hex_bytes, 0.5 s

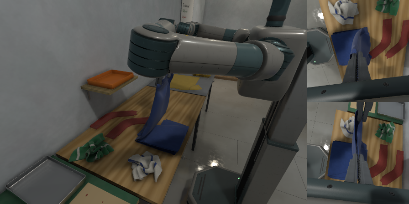R 81 294 861, -32 89 -33, -88 -15 45, 4. L 24 296 743, -11 98 15, -89 -16 42, 3. Base. Camera 1479, 0 48 88, 100 1 0

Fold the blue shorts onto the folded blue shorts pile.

7726059098F97EC890FCE81A60891E92680B7E6FFF800800800
